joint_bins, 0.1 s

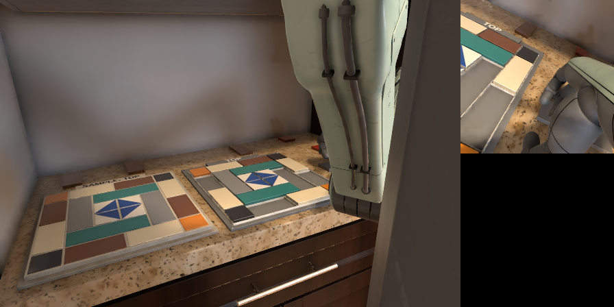R joints 59 29 90 40 -105 -41, 487 -389 37, 0 24 -97, 100 4 1, 31, tips 22 22 131, 22 91 132, 8 52 89, -13 49 80. Torso joints 668. Base. Camera -129 171 341, 88 -36 -32, -39 -92 -3

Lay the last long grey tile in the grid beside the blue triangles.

127 138 110 125 134 122 69 128 128 128 128 128 128 128 128 128 128 128 128 128 128 128 128
